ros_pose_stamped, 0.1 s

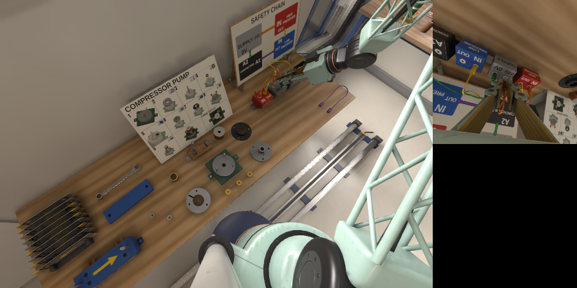R 756 223 102, 7 61 -79, -99 12 0, 12. Base. Camera 34 234 840, 37 17 -92, 41 -91 0
pose: {position: {x: 0.7564, y: 0.2234, z: 0.1021}, orientation: {x: -0.627, y: 0.708, z: 0.216, w: 0.244}}
gripper: {position: 0.0121}
base: {forward: 0.0000, left: 0.0000, turn_left: 0.000}

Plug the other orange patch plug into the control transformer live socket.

pose: {position: {x: 0.7562, y: 0.2238, z: 0.0967}, orientation: {x: -0.627, y: 0.708, z: 0.216, w: 0.244}}
gripper: {position: 0.0001}
